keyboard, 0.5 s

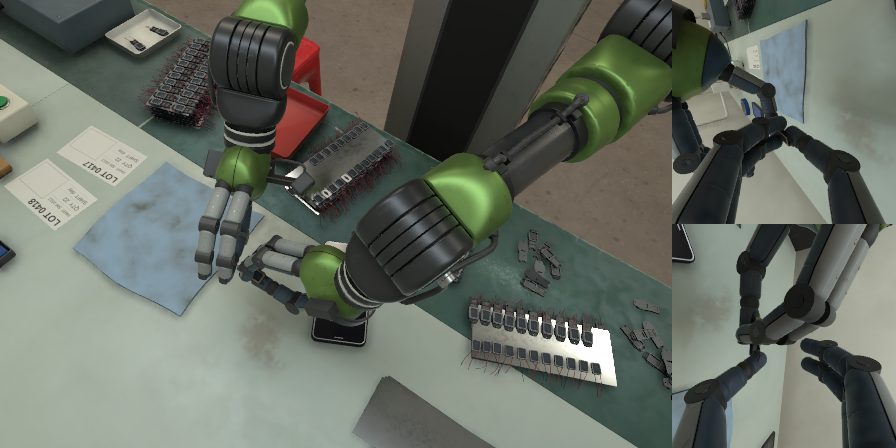R -90 487 248, -16 44 -89, -7 -90 -43, 37, tips 0 -28 145, 12 26 146, -12 26 146. L -49 506 251, -76 55 35, 41 82 -40, 0, tips 0 9 146, 12 -6 146, -12 -8 146. Camera 621, 7 84 54, 100 -9 0

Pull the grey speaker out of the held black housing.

R> x3 L> thumb 0 -9 -5 index 0 7 -3 middle 0 7 -3
